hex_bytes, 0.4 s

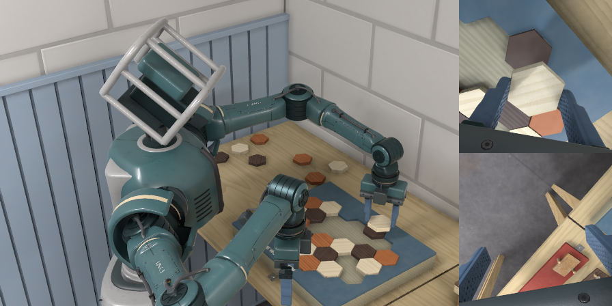R 80 889 1005, 0 100 0, 12 0 99, 110. L 356 1043 1401, 0 100 2, 90 1 -43, 57. Base. Camera 1153, -2 51 86, 100 4 0

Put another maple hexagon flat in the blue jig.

8008008008008008000006E587E8887EB80185991B800800800
